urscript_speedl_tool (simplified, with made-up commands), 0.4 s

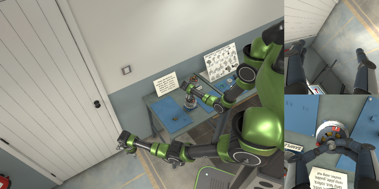R 271 1233 1105, 8 100 1, -68 6 -73, 14, tips 0 -16 129, 12 15 131, -12 15 130. L -296 1166 577, -43 88 20, 79 48 -38, 126, tips 0 75 145, 12 -74 147, -12 -74 147. Base. Camera 2184, -11 71 70, 99 15 0

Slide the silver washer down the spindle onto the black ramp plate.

right: speedl(in_tool([-0.001, 0.001, 0.010, 0.00, 0.00, 0.00]), a=5)
right: rq_move(255)
right: set_thumb([0.000, 0.000, 0.000])
right: set_index([0.000, 0.000, 0.000])
right: set_middle([0.000, 0.000, 0.000])
left: speedl(in_tool([0.000, 0.000, 0.000, 0.00, 0.00, 0.00]), a=5)
left: rq_move(0)
left: set_thumb([0.000, 0.000, 0.000])
left: set_index([0.000, 0.000, 0.000])
left: set_middle([0.000, 0.000, 0.000])
set_base([0.000, 0.000, 0.000])
